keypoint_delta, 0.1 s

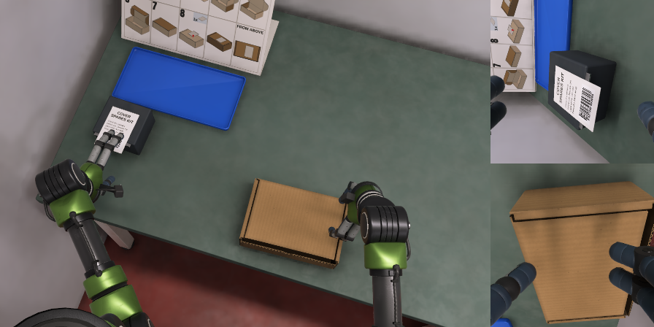R 218 1214 334, -25 97 5, -23 -2 -97, 59, tips 0 -39 145, 12 38 146, -12 38 147. L -312 1207 469, 26 62 74, -21 79 -58, 109, tips 0 64 145, 12 -62 147, -12 -62 147. Base. Camera 2218, 0 94 35, 100 0 0

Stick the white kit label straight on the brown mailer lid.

R499500500502500505500500496t500500500i500501500m500501500 L489522493510487522501482501t500497500i500503500m500502500 B500500500
